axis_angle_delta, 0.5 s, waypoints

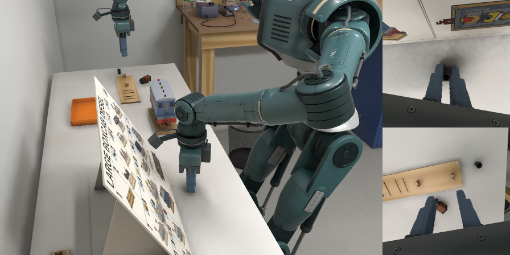R 503 -455 969, -1 1 -100, 2 -100 -1, 33. L 417 259 866, 0 0 -100, -31 -95 0, 12. Base. Camera 610 1044 1485, -21 -84 -49, -97 24 0

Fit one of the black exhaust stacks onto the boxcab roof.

right position: 1.8 -7.8 -4.8; rotation: -0.03 -0.02 -1.00 19.2; gripper: 3.0
left position: 0.0 0.0 -0.1; rotation: 0.61 -0.79 -0.10 0.1; gripper: 0.0
base: 0.0 0.0 0.0
